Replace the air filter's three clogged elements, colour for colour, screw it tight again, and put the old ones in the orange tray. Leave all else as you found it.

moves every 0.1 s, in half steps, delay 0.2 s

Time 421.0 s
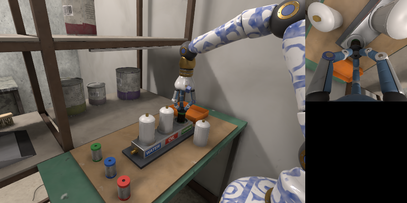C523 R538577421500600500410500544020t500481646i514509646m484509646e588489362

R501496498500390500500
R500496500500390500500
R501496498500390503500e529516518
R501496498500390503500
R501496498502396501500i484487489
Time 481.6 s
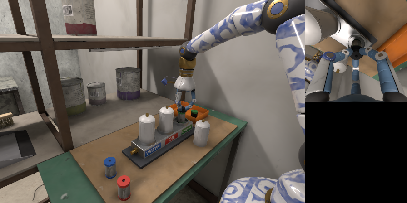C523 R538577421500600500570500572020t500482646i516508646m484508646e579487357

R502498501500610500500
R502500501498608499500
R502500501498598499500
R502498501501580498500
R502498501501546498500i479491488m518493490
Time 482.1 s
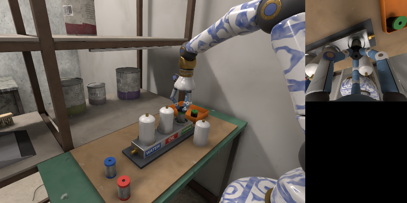C523 R538577421499600500599500487020t500482646i516508646m484508646e574486354

R502498501500516500500
hold
hold
R503498500500496500500t500507497i489495495m510496496
R503498500500492500500t500500499i499500500m501500500
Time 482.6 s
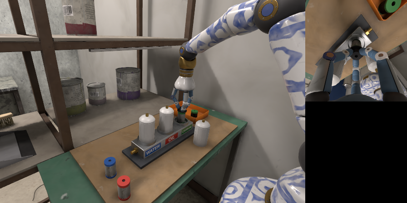C523 R538577421500600500587500451020t500482646i516508646m484508646e572486353

R502498501500482500500t500499500i501500500m499501500
R500500500500466500500t500499500i501501500m499501500e512500507
R500500500500434500500t500499500i502501500m499502500
R502498501500406500500t500497500i502501500m499502500
R500498500500392500500i503501499m499502499
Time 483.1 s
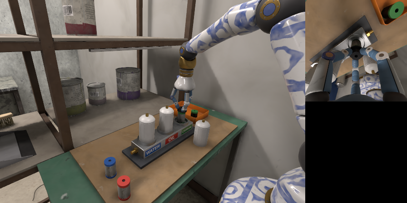C523 R538577421500600500595500469024t500480646i517509647m481509646e573486353

R500500500500390500500
R500500500502390501500t500499500i502501500m499501500
R500500500500390503500t500499500i501501501
R501500498500388500500t500498500i501501501m499501501
R500500500500388500500i501501500e522504514
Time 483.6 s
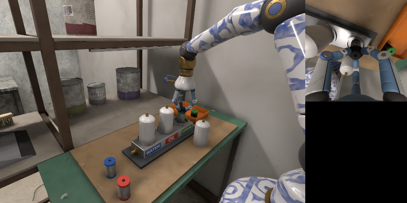C523 R538577421500600500577500563030t500477646i520511646m480511646e577486356

R500500500500390500500
R500498500500390500500m500501500
R498498499500388500500i500501500
R500500500500390500500
R500500500499390502500
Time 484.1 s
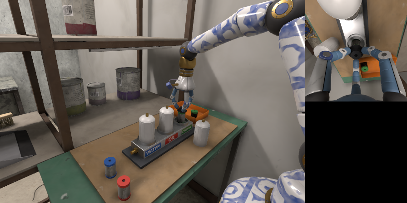C523 R538577421500600500484500599033t500476646i521512646m479512646e582487358

R500500500499390502500e524508515
R500500500500390500500
R500500500502390501500
R500500500502390501500
R503500500500390500500e524510518
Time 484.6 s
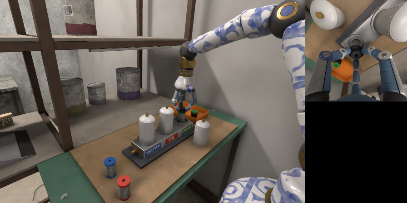C523 R538577421500600500407500537033t500476646i521512646m479512646e587489362

R500500500500390500500
R500500500500390500500
R500498500502390501500
R500498500502390501500
R501500498500396500500e526518519
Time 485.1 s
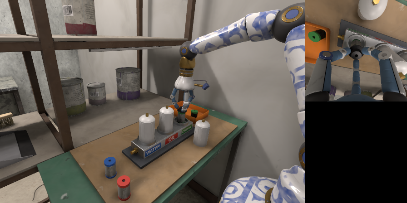C523 R538577421500600500415500448033t500476646i521512646m479512646e593491366

R498500499500410500500
R500500500500444500500
hold
hold
hold
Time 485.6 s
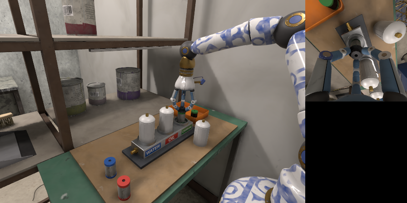C523 R538577421500600500483500401033t500476646i521512646m479512646e598495370

R500500500502492501500t500504500i497498500m504498500
R500500500502486501500
R500498500500490500500i496498500m504498500
R500498500499502502500t500504500i496498500m504497500
R500500500499534502500t500504500i496498500m504497500
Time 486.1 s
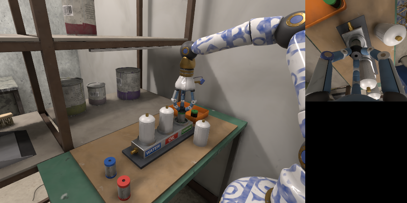C523 R538577421500600501489501401027t500479646i519511646m482511646e599495370

R500500500500566500500i501500500m500499500
R500500500500590497500t500502499i496498498m504497498
R500502500498602499500t500508496i488494494m511492494
R500500500498608499500t500514493i481490489m518487489e481488486
R500500500498610499500t500515492i480489488m519487488
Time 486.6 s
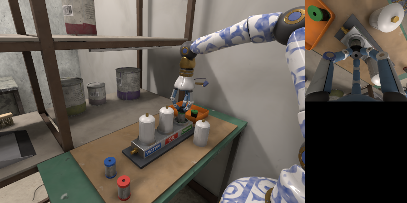C523 R538577421500600500441500419023t500481646i518510646m484511647e596493368

R502500501500612500500i481490489
R502498501500610500500m517487489
R500498500498610499500t500514493
R500498500498608499500m517486489
R500500500500610500500e484494488
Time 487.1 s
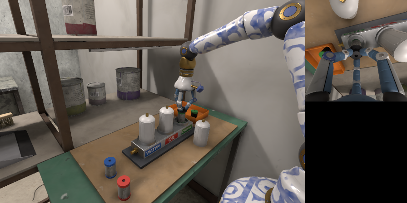C523 R538577421500600500400500508020t500483645i516509646m486511646e590490364

R500500500500610500500
R502498501498612499500
R500500500498610499500
R500500500500610500500
R500500500500610500500
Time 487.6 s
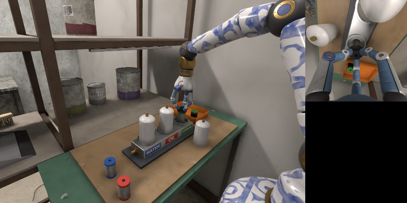C523 R538577421500600500456500590020t500482646i516509645m485510646e584488360

R500500500500610500500
R500500500498610499500e488498493
R500500500498610499500
R500500500500610500500
R500500500501610498500i482490490m516486489
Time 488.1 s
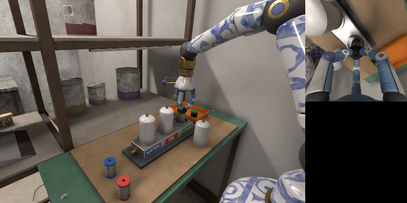C523 R538577421500600499554501584020t500482646i515509645m485510646e580487357

R500500500500608500500
R500500500500610500500
R500500500500610500500
R499500502498596499500e489502495
R499500502498580499500
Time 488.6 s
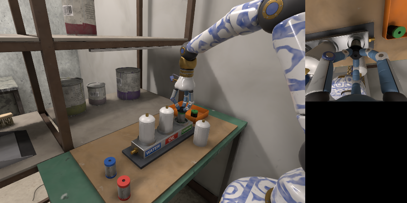C523 R538577421499600500600501497020t500482646i515509645m485509646e575486354

R499500502500548500500
R499500502501518498500i484489491
hold
hold
R500500500500500500500
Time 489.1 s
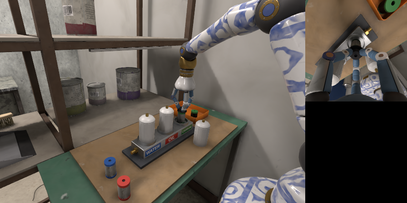C523 R538577421500600500587500451020t500482646i515509645m484509646e572486353

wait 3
R499500502500496500500t500513494i486490492m515488491
R499500502500490500500t500506498i494496497m506495497
R499500502500480500500t500499500i501500500m500501500
R499500502500468500500t500499500i501500500m499501500
R500500500502438501500t500498500i502500500m499501500
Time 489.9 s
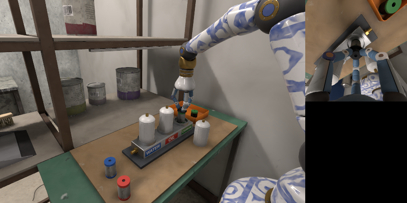C523 R538577421500600500588500453020t500482646i515509646m484509646e572486353

R500500500502408501500t500498500i502500500m499501500
R500498500500392500500t500497500i503500500m498501500
R500498500500390500500
R500500500499390502500
R500500500500390500500i501501500m499501500
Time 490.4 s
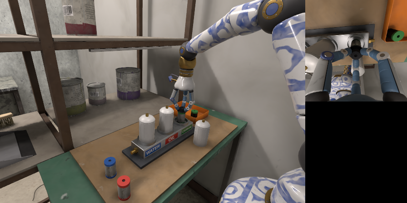C523 R538577421500600500596500526028t500478646i518511646m481511647e575486354

R500500500500392500500t500499500i502501500m499501500
R500500500500390500500m499501500e522504514
R502500501500390500500
R502500501499392502500t500499500
R500500500499392502500
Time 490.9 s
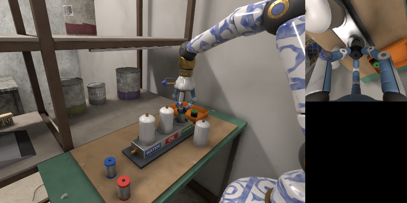C523 R538577421501600500527500596031t500476646i520512646m479512647e579487357

R500498500502392501500
R500498500502390501500
R500500500500392500500
R500500500500392500500e523508517
R501500498500392500500
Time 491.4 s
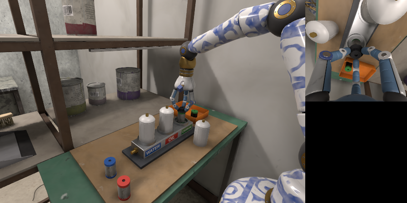C523 R538577421500600500432500573032t500476646i521512646m479512647e584488360

R501500498500390500500
R498500499500390500500
R500500500502392501500
R500500500502392501500e527512517
R500500500500390500500
